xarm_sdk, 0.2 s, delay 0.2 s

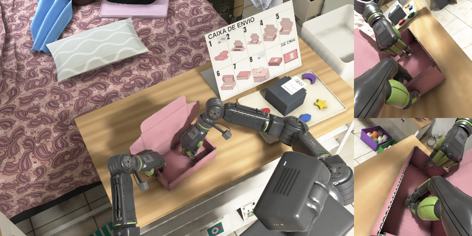R 512 -63 25, 1 2 -100, 9 100 2, 0, tips 15 50 122, 24 51 125, 5 50 124, -10 43 56, -22 42 51. L 525 94 41, 1 -8 -100, 3 100 -8, 0, tips 15 -36 123, 17 -55 123, 6 -45 62, -10 -43 56, -22 -42 51. Base. Camera -99 410 1347, 48 -33 -81, -62 -78 -5
right.set_servo_cartesian([511.8, -62.5, 25.3, 178.7, 0.5, 174.8])
right.set_gripper_position(0)
right.move_thumb(15.1, 49.6, 122.1)
right.move_index(24.1, 51.1, 125.3)
right.move_middle(5.3, 49.8, 123.7)
right.move_ring(-10.4, 42.6, 56.0)
right.move_little(-21.9, 41.8, 51.0)
left.set_servo_cartesian([525.0, 94.1, 41.2, -175.5, 0.5, 178.2])
left.set_gripper_position(0)
left.move_thumb(15.5, -35.9, 123.2)
left.move_index(16.5, -55.0, 123.4)
left.move_middle(6.4, -45.2, 62.5)
left.move_ring(-9.8, -42.6, 56.1)
left.move_little(-22.0, -41.8, 50.7)
base.move(0.0, 0.0, 0.0)

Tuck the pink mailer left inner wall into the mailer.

right.set_servo_cartesian([505.2, -79.1, 24.4, 178.2, -0.1, 174.8])
right.move_thumb(17.2, 62.7, 116.0)
right.move_index(21.1, 43.1, 121.3)
right.move_middle(5.2, 42.7, 120.2)
right.move_ring(-10.7, 43.0, 55.8)
right.move_little(-21.5, 41.8, 51.0)
left.set_servo_cartesian([517.6, 77.4, 40.1, -175.6, -0.1, 178.3])
left.move_thumb(17.5, -52.0, 117.4)
left.move_index(18.7, -43.1, 118.5)
left.move_middle(6.4, -44.5, 63.4)
left.move_ring(-9.9, -42.7, 56.1)
left.move_little(-21.7, -41.8, 50.6)
base.move(0.0, -0.1, 0.0)
